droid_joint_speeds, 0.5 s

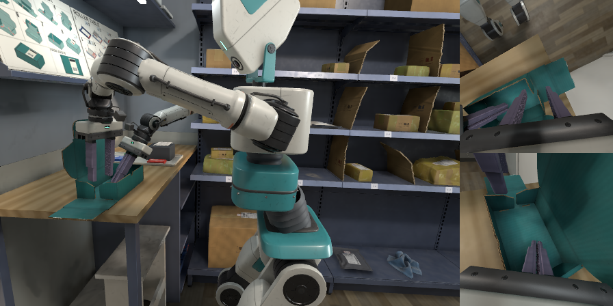R joints 98 40 -110 98 -94 42 -1, 573 -95 20, 38 41 -83, 85 -51 14, 3. L joints 111 14 -110 75 111 -78 38, 542 58 93, 8 -3 -100, 31 95 0, 51. Torso joints 310. Base. Camera 119 782 339, 4 -98 -21, -100 -4 4

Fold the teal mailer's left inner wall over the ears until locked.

[0.00, 0.00, 0.00, 0.00, 0.00, 0.00, 0.00, 0.95, -0.06, 0.87, 0.00, 0.45, -0.24, 0.27, -1.63, 0.56, 0.001, 0.000, 0.000, 0.000]
